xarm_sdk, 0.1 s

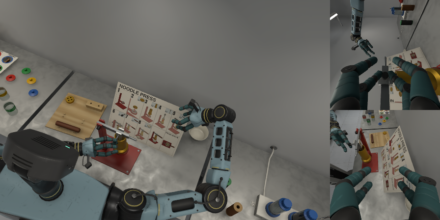R 504 -333 380, 18 68 -71, 97 -26 0, 58, tips 19 -37 131, 19 37 131, -19 38 131, -19 -37 131. L 345 -79 272, 39 -92 0, 0 0 -100, 31, tips 19 24 131, 19 -24 131, -19 -13 133, -19 14 134. Base. Camera -96 -274 1281, 57 1 -82, 21 -97 13
right.set_servo_cartesian([503.5, -332.6, 380.0, -179.7, -45.0, 75.0])
right.set_gripper_position(441)
right.move_thumb(18.9, -36.7, 131.1)
right.move_index(18.6, 37.4, 131.0)
right.move_middle(-18.6, 37.6, 131.1)
right.move_ring(-18.6, -37.3, 130.7)
left.set_servo_cartesian([345.0, -79.0, 271.8, -90.0, 0.0, -157.0])
left.set_gripper_position(237)
left.move_thumb(18.5, 23.6, 131.4)
left.move_index(18.6, -23.7, 131.0)
left.move_middle(-18.6, -12.7, 133.4)
left.move_ring(-18.6, 13.6, 133.6)
base.move(0.0, 0.0, 0.0)

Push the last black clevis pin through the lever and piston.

right.set_servo_cartesian([503.6, -332.4, 379.9, -179.7, -45.0, 75.0])
right.set_gripper_position(442)
right.move_thumb(18.8, -37.5, 131.1)
right.move_index(18.6, 37.1, 131.0)
right.move_middle(-18.6, 37.8, 131.1)
right.move_ring(-18.6, -37.5, 130.7)
left.set_servo_cartesian([364.1, -82.5, 271.3, -90.0, 0.0, -156.9])
left.set_gripper_position(233)
left.move_middle(-18.6, -1.1, 129.4)
left.move_ring(-18.6, 1.9, 129.7)
base.move(-0.1, 0.0, 0.0)
